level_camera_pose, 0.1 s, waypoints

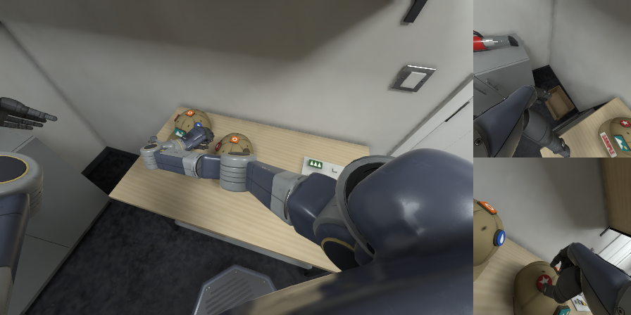R -113 575 518, 52 78 34, 49 -60 63, 22, tips 15 21 124, 15 72 125, 6 43 73, -10 39 65, -22 40 58. L -576 381 439, 53 77 36, 82 -35 -46, 96, tips 15 12 123, 21 -106 124, 4 -106 125, -13 -107 122, -28 -104 102. Base. Head -28 53. Camera 696, 0 80 60, 100 0 0
R472644379552578534549440563022t500500500i500500500m500500500r500500500l500500500 L356595360553577536582465454096t500500500i500500500m500500500r500500500l500500500 B500500500 E500500

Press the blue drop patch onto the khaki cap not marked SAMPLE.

R476638380550579536555439557022t500499500m500501501l500500501 B501500501 E501499
